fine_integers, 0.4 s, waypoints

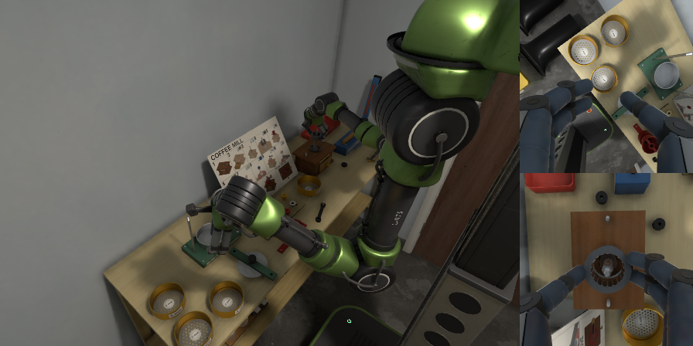R 618 -434 983, 2 -36 -93, -100 -8 1, 44, tips 0 -30 144, 12 31 146, -12 31 147. L 401 396 1157, 26 15 -95, 75 -65 10, 30, tips 0 24 146, 12 -23 147, -12 -23 147. Base. Camera -13 707 1765, 51 -59 -62, -76 -65 -1
61765,-43372,98262,20983,-19418,3830,4406,0,-3002,14435,1151,3081,14649,-1151,3147,14666,40061,39590,115694,-27943,-13021,-4679,3007,0,2424,14563,1151,-2285,14673,-1151,-2299,14681,0,0,0

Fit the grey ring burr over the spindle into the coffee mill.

61717,-43373,93341,21017,-19404,3895,2894,0,-1053,13906,1152,1294,14242,-1151,1183,14156,40095,39593,115677,-27948,-13023,-4668,3023,0,2455,14603,1152,-2252,14639,-1152,-2309,14676,3,14,1
